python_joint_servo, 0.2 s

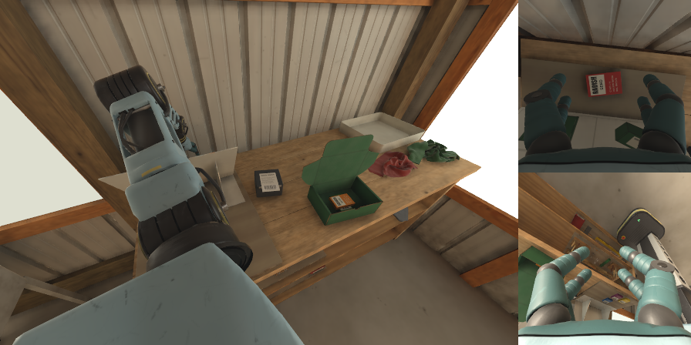R joints 99 55 -88 104 -73 87 16, 464 -180 1117, -2 25 -97, -84 -53 -13, 40, tips 18 -28 131, 19 28 131, -19 28 131, -19 -28 131. L joints 9 118 -84 70 -31 28 -66, 117 824 984, 0 40 -92, 100 -1 0, 104, tips 19 60 131, 19 -60 132, -19 -60 132, -19 59 132. Torso joints 770. Base. Head 60 42. Camera 94 74 1477, 37 64 -67, 87 -50 0
right.servo_j([1.721, 0.968, -1.534, 1.811, -1.267, 1.521, 0.281])
right.gripper.move(0.040)
right.move_thumb(0.018, -0.028, 0.131)
right.move_index(0.019, 0.028, 0.131)
right.move_middle(-0.019, 0.028, 0.131)
right.move_ring(-0.019, -0.028, 0.131)
left.servo_j([0.155, 2.059, -1.463, 1.218, -0.538, 0.490, -1.147])
left.gripper.move(0.104)
left.move_thumb(0.019, 0.060, 0.131)
left.move_index(0.019, -0.060, 0.132)
left.move_middle(-0.019, -0.060, 0.132)
left.move_ring(-0.019, 0.059, 0.132)
torso.move(0.770)
base.move(0.000, 0.000, 0.000)
head.move(1.049, 0.732)

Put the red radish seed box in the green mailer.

right.servo_j([1.721, 0.970, -1.534, 1.812, -1.267, 1.521, 0.280])
right.move_index(0.019, 0.029, 0.131)
right.move_middle(-0.019, 0.029, 0.131)
left.servo_j([0.131, 1.897, -1.463, 1.069, -0.542, 0.473, -1.117])
left.gripper.move(0.106)
left.move_thumb(0.019, 0.061, 0.131)
left.move_index(0.019, -0.061, 0.131)
left.move_middle(-0.019, -0.061, 0.131)
left.move_ring(-0.019, 0.061, 0.131)
